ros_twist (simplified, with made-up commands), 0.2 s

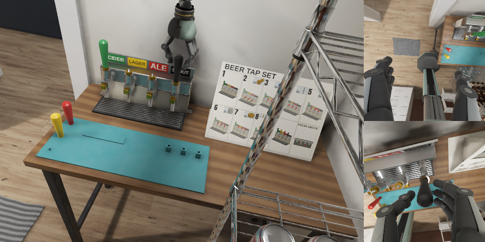R 649 -454 274, -1 0 -100, -13 -99 0, 39, tips 0 -29 145, 23 27 147, 0 28 146, -23 27 146. L 537 144 543, 0 0 -100, 0 -100 0, 126, tips 0 76 145, 23 -74 147, 0 -74 147, -23 -74 147. Base. Camera -111 -552 671, 75 5 -66, 17 -98 12

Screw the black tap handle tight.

right_twist: {linear: {x: -0.001, y: 0.003, z: 0.001}, angular: {x: 0.00, y: 0.01, z: -0.03}}
right_gripper: {position: 0.028}
right_thumb: {thumb_x: 0.000, thumb_y: 0.023, thumb_z: -0.002}
right_index: {index_x: 0.000, index_y: -0.021, index_z: 0.000}
right_middle: {middle_x: 0.000, middle_y: -0.032, middle_z: 0.000}
right_ring: {ring_x: 0.000, ring_y: -0.032, ring_z: -0.004}
left_twist: {linear: {x: 0.000, y: 0.000, z: 0.000}, angular: {x: 0.00, y: 0.00, z: 0.00}}
left_gripper: {position: 0.126}
left_thumb: {thumb_x: 0.000, thumb_y: 0.000, thumb_z: 0.000}
left_index: {index_x: 0.000, index_y: 0.000, index_z: 0.000}
left_middle: {middle_x: 0.000, middle_y: 0.000, middle_z: 0.000}
left_ring: {ring_x: 0.000, ring_y: 0.000, ring_z: 0.000}
cmd_vel: {linear: {x: 0.000, y: 0.000}, angular: {z: 0.00}}
